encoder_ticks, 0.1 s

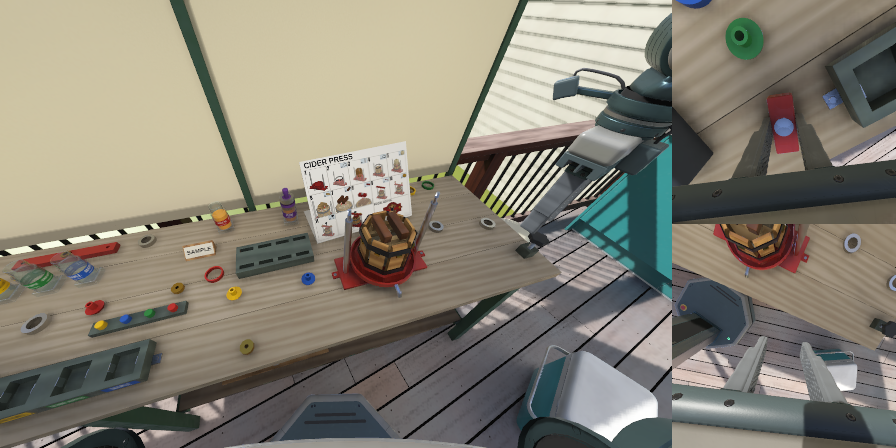R joints 121 72 -93 126 113 -105 -153, 417 -379 376, 0 0 -100, 50 -87 0, 49. L joints 97 94 -146 40 -49 61 -74, 168 954 18, 0 0 -100, -15 -99 0, 34. Torso joints 737. Base. Head -1 46. Camera 133 0 664, 69 -1 -72, -2 -100 0
3422,2863,986,3480,3339,858,310,49,3149,3118,389,2502,1494,2739,1206,34,737,0,0,2048,2035,2572

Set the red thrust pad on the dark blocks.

3422,2864,986,3481,3339,857,310,49,3132,3161,545,2544,1343,2789,1262,23,738,0,0,2048,2035,2572
